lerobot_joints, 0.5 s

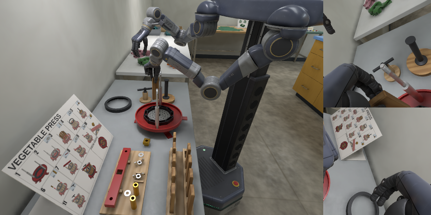R joints 93 69 -62 112 82 -86 -4, 397 -380 361, 0 0 -100, 97 26 0, 27, tips 15 26 125, 24 68 126, 6 68 125, -10 41 66, -21 39 60. L joints -48 47 6 73 25 -95 -46, 380 -222 255, -1 0 -100, 11 99 0, 7, tips 15 -36 124, 23 -58 125, 5 -57 125, -10 -42 56, -22 -42 51. Torso joints 638. Base. Camera 755 598 666, -38 -74 -55, -89 45 1
{"right_j1.pos": 93.5, "right_j2.pos": 69.4, "right_j3.pos": -62.0, "right_j4.pos": 112.4, "right_j5.pos": 81.7, "right_j6.pos": -85.6, "right_j7.pos": -3.6, "right_grip.pos": 28, "right_thumb_x.pos": 15.0, "right_thumb_y.pos": 25.6, "right_thumb_z.pos": 124.6, "right_index_x.pos": 23.9, "right_index_y.pos": 68.1, "right_index_z.pos": 125.7, "right_middle_x.pos": 6.2, "right_middle_y.pos": 67.7, "right_middle_z.pos": 125.3, "right_ring_x.pos": -9.8, "right_ring_y.pos": 40.5, "right_ring_z.pos": 65.6, "right_little_x.pos": -21.4, "right_little_y.pos": 38.9, "right_little_z.pos": 59.8, "left_j1.pos": -48.1, "left_j2.pos": 46.7, "left_j3.pos": 6.2, "left_j4.pos": 73.0, "left_j5.pos": 24.8, "left_j6.pos": -95.1, "left_j7.pos": -45.6, "left_grip.pos": 7, "left_thumb_x.pos": 14.7, "left_thumb_y.pos": -36.0, "left_thumb_z.pos": 124.1, "left_index_x.pos": 23.1, "left_index_y.pos": -58.1, "left_index_z.pos": 125.1, "left_middle_x.pos": 5.3, "left_middle_y.pos": -57.4, "left_middle_z.pos": 125.3, "left_ring_x.pos": -10.3, "left_ring_y.pos": -42.0, "left_ring_z.pos": 55.9, "left_little_x.pos": -21.8, "left_little_y.pos": -41.6, "left_little_z.pos": 50.6, "t1.pos": 637.7, "forward.pos": 0.0, "left.pos": 0.0, "turn_left.pos": 0.0}

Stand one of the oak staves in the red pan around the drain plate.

{"right_j1.pos": 93.5, "right_j2.pos": 69.4, "right_j3.pos": -61.9, "right_j4.pos": 112.4, "right_j5.pos": 81.7, "right_j6.pos": -85.6, "right_j7.pos": -3.6, "right_grip.pos": 29, "right_thumb_x.pos": 15.1, "right_thumb_y.pos": 25.8, "right_thumb_z.pos": 124.7, "right_index_x.pos": 23.8, "right_index_y.pos": 68.0, "right_index_z.pos": 125.7, "right_middle_x.pos": 6.2, "right_middle_y.pos": 68.2, "right_middle_z.pos": 125.2, "right_ring_x.pos": -9.8, "right_ring_y.pos": 40.5, "right_ring_z.pos": 65.7, "right_little_x.pos": -20.8, "right_little_y.pos": 39.3, "right_little_z.pos": 59.1, "left_j1.pos": -47.6, "left_j2.pos": 45.3, "left_j3.pos": 5.5, "left_j4.pos": 67.3, "left_j5.pos": 27.8, "left_j6.pos": -91.6, "left_j7.pos": -53.6, "left_grip.pos": 0, "left_thumb_x.pos": 14.7, "left_thumb_y.pos": -55.0, "left_thumb_z.pos": 117.1, "left_index_x.pos": 21.9, "left_index_y.pos": -49.4, "left_index_z.pos": 122.4, "left_middle_x.pos": 5.1, "left_middle_y.pos": -47.7, "left_middle_z.pos": 120.7, "left_ring_x.pos": -10.5, "left_ring_y.pos": -42.3, "left_ring_z.pos": 55.6, "left_little_x.pos": -21.0, "left_little_y.pos": -40.8, "left_little_z.pos": 51.0, "t1.pos": 637.8, "forward.pos": -0.1, "left.pos": 0.1, "turn_left.pos": 0.0}
